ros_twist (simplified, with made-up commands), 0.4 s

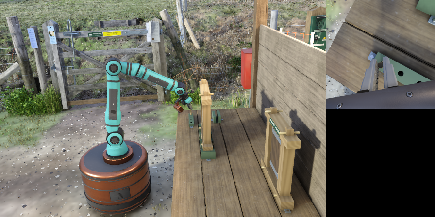R 559 435 93, 18 41 -89, 92 -40 0, 11. Base. Camera 1536 -1553 1011, -49 78 -38, 86 50 -8

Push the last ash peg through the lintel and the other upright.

twist: {linear: {x: 0.007, y: -0.023, z: 0.150}, angular: {x: -0.02, y: -0.11, z: 0.12}}
gripper: {position: 0.000}
cmd_vel: {linear: {x: 0.000, y: 0.000}, angular: {z: 0.000}}
